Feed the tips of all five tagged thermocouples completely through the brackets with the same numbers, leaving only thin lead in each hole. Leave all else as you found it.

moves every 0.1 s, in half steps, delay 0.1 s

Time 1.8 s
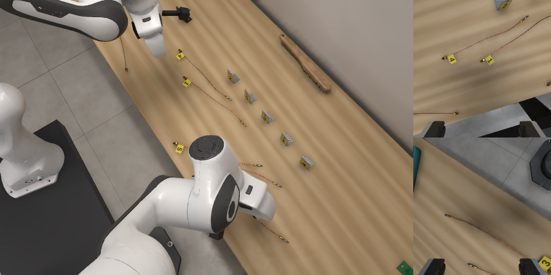C566 R500709290525594476410531531080e442596213 L445688410508600499525497403080e334598372

R499508544478406501500e544512501
R496500552478408499500e544512497
R496488556480410495500e543512491
R498474562483410493500e543510485
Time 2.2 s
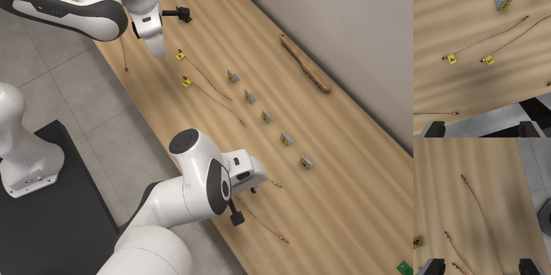C566 R499712299540590482414530459080e452598214 L445688410508600499525497403080e334598372

R500462564485410489500e543510477
R506450562487412483500e544512471
R515448551489418479500e544512463
R522454535492428474500e543514459
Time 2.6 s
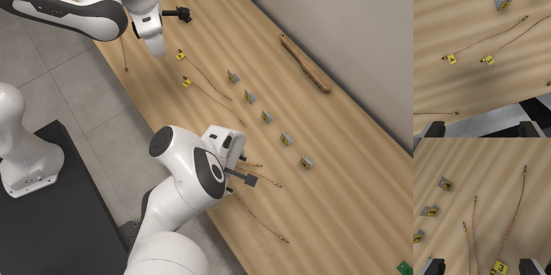C566 R499703313554584505466527410080e462601209 L445688410508600499525497403080e334598372

R525468518494438474500e541514455
R526482504494446476500e535516456
R522496493497452478500e531516456
R515504483497456480500e529516456
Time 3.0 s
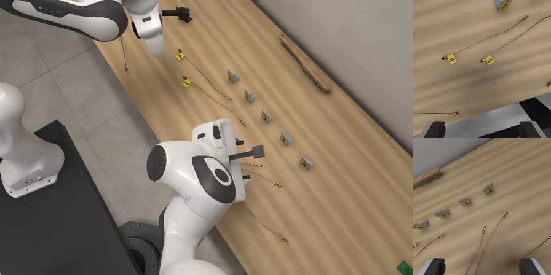C566 R504695318561574530520522404080e470604199 L445688410508600499525497403080e334598372

R509510479497460482500e525516456
R503512478497464482500e521516458
R498514476499466484500e519516461
R494512476499468486500e516516463
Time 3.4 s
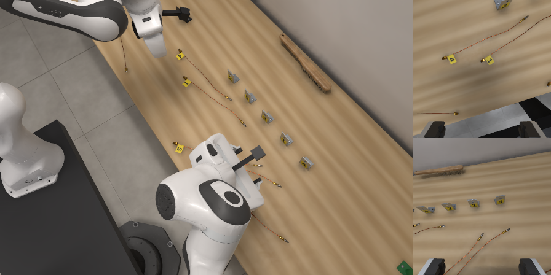C566 R506696314559565547553513416080e476607190 L445688410508600499525497403080e334598372

R493510478497472488500e512514465
R491508481497476488500e510512469
R491508481497478490500e508510473
R491506485499482492500e505510478
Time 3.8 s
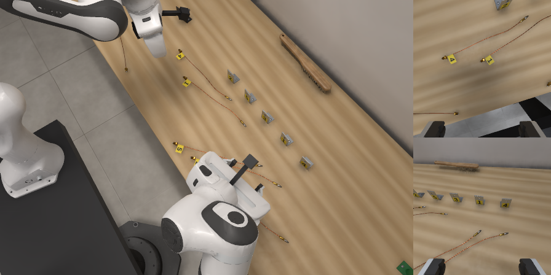C566 R504698309553560560573504432080e479611181 L445688410508600499525497403080e334598372

R491504489500486494500e505508482
R493504490500490494500
R495502492500494496500
R500502496500496500500
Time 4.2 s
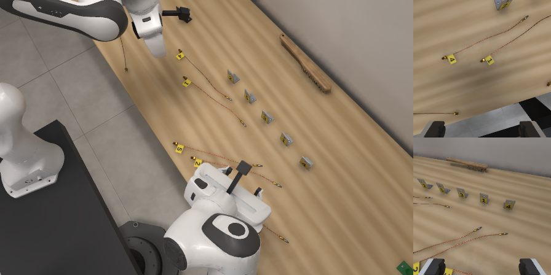C566 R503699306549557566580500440080e480612177 L445688410508600499525497403080e334598372

hold
R500500500
hold
R500500500
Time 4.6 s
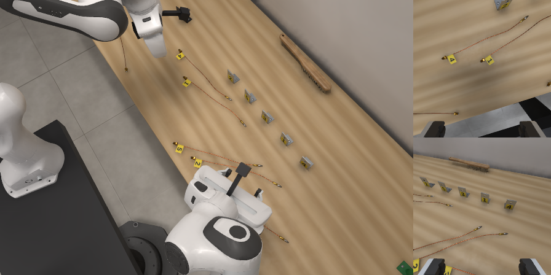C566 R503699306548557566581500441080e480613177 L445688410508600499525497403080e334598372

R502502502498502500460
R501504510496508500460
R501508518496516502460
R502512528494526506500
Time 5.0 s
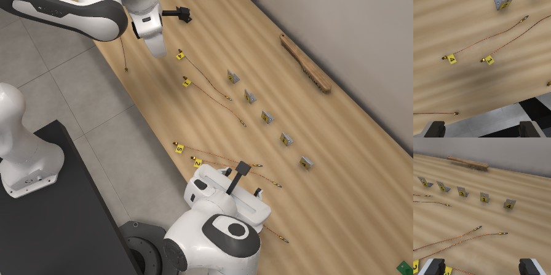C566 R503699307550558564579500439080e480612179 L445688410508600499525497403080e334598372

R505516538491536509460
R503520550489546513460e502496586
R504522556489554517500e516512591
R502526558489556517500e522528595
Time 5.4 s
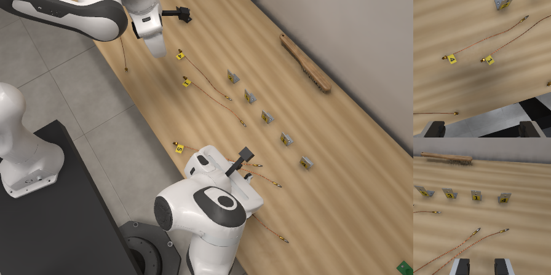C566 R504703315560566545560501420016e479610194 L444688410508600499525497403080e334598372

R498526560491554519500e526540594
R498526562493554520500e526550594
R500526560495556520500e520558593
R498526562499556518500e514562591
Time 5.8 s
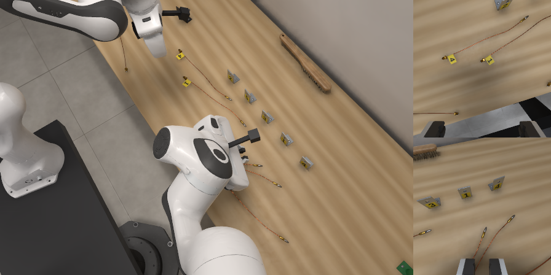C566 R504709329562577513520501402015e485618215 L445688410508600499525497403080e334598372

R498526562501556518500e506566588
R498528562503554520500e500568584
R498528562505554520500e493570581
R498526562507554518500e485570577
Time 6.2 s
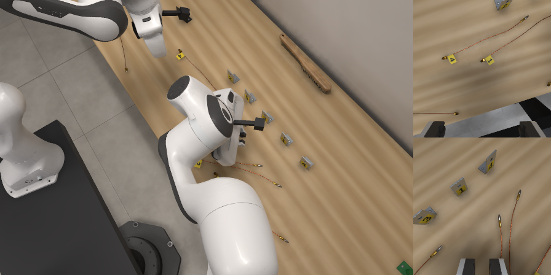C566 R504715342549586488477500403015e486633235 L445688410508600499525497403080e334598372

R498528564509554517500e477570574
R498528564511554515500e471572568
R500526560513552513500
R499522552513544511500
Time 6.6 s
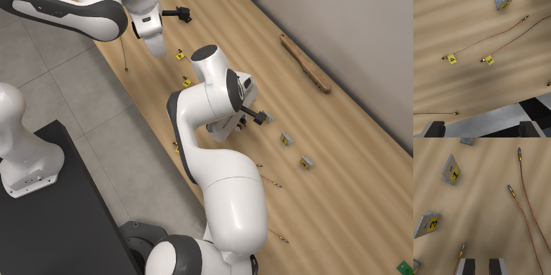C566 R503720356528593477438499422015e481649251 L445688410508600499525497403080e334598372

R501518542511534507500
R502514532508524503500
R501508520506516502500
R501504510
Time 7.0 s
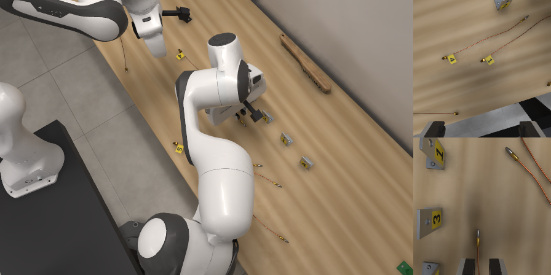C566 R503724366515596477418499442015e473660261 L445688410508600499525497403080e334598372

hold
hold
hold
R502510498500502500500
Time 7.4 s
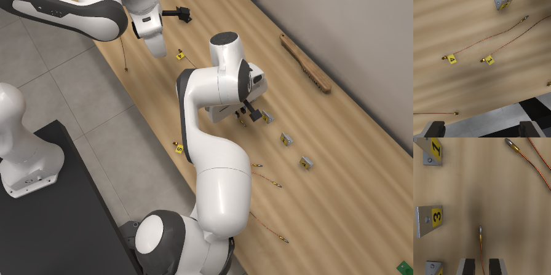C566 R503725367514597478417500445015e472661262 L445688410508600499525497403080e334598372

R504522496
R504538494500502500500
R504542496
R504538496500502500500
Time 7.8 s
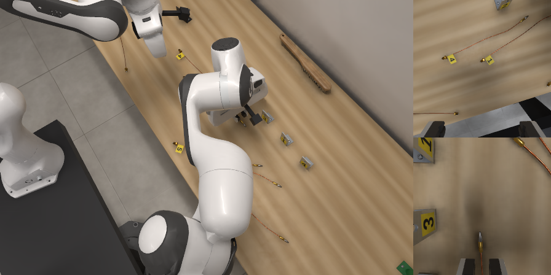C566 R504731366514597478416500446015e473663262 L445688410508600499525497403080e334598372

R502528498
R500518500
R500510502
R500504500
